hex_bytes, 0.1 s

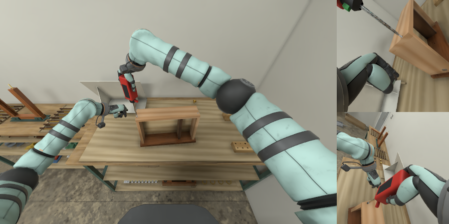R -168 256 420, -9 100 -3, -77 -5 64, 34, tips 1 16 103, 14 61 105, 3 64 106. L -245 464 469, 9 95 29, -74 26 -62, 0, tips 18 -37 68, 15 -40 105, 5 -37 63. Base. Head 0 42. Camera 684, 0 68 73, 100 0 0

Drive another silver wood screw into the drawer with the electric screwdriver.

7FC80680E800800800C428008008008008008008008008007FE7FD804800800800FFF800800800800800800800800800800800800800800
